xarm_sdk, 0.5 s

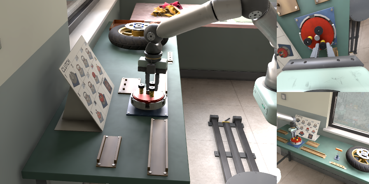R 601 130 105, 0 0 -100, -99 16 0, 24. Base. Camera 586 1380 700, 5 -90 -44, -100 -6 2
arm.set_servo_cartesian([601.3, 129.9, 105.5, 179.9, 0.2, -99.0])
arm.set_gripper_position(185)
base.move(0.0, 0.0, 0.0)

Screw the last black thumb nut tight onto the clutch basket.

arm.set_servo_cartesian([601.2, 128.8, 105.4, 180.1, -0.2, -161.8])
arm.set_gripper_position(109)
base.move(0.0, 0.1, 0.0)
